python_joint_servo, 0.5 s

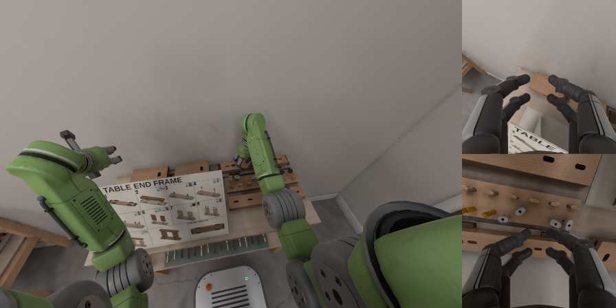R joints -3 1 73 37 127 143 27, 556 -161 976, 0 6 -100, -18 98 6, 23, tips 18 -20 146, 18 19 146, -18 19 146, -18 -20 147. L joints 20 -21 76 96 130 135 -136, 510 355 1178, 66 24 -71, 39 -92 6, 29, tips 18 22 147, 18 -22 147, -18 -22 147, -18 22 147. Torso joints 744. Base. Camera 110 -12 1589, 65 -11 -75, -17 -98 0
right.servo_j([-0.045, 0.023, 1.275, 0.642, 2.218, 2.502, 0.471])
right.gripper.move(0.023)
right.move_thumb(0.018, -0.020, 0.146)
right.move_index(0.018, 0.019, 0.146)
right.move_middle(-0.018, 0.019, 0.146)
right.move_ring(-0.018, -0.020, 0.147)
left.servo_j([0.355, -0.359, 1.322, 1.677, 2.268, 2.355, -2.372])
left.gripper.move(0.029)
left.move_thumb(0.018, 0.022, 0.147)
left.move_index(0.018, -0.022, 0.147)
left.move_middle(-0.018, -0.022, 0.147)
left.move_ring(-0.018, 0.022, 0.147)
torso.move(0.744)
base.move(0.000, 0.000, 0.000)

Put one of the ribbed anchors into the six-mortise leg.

right.servo_j([0.156, -0.001, 1.338, 0.512, 2.503, 2.404, -0.475])
right.move_index(0.018, 0.019, 0.147)
right.move_middle(-0.018, 0.019, 0.147)
right.move_ring(-0.018, -0.020, 0.146)
left.gripper.move(0.028)
left.move_ring(-0.018, 0.023, 0.147)
